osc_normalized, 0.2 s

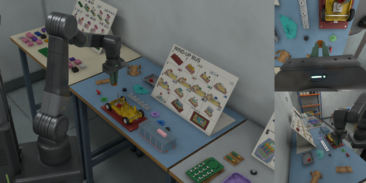R 395 319 892, 0 1 -100, -86 -51 0, 12. Base. Camera 130 -1336 1980, 19 80 -57, 97 -23 0

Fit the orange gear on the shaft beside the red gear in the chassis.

[0.025, -0.195, 0.179, 0.000, 0.000, 0.000, 1.00, 0.000, 0.000, 0.000]
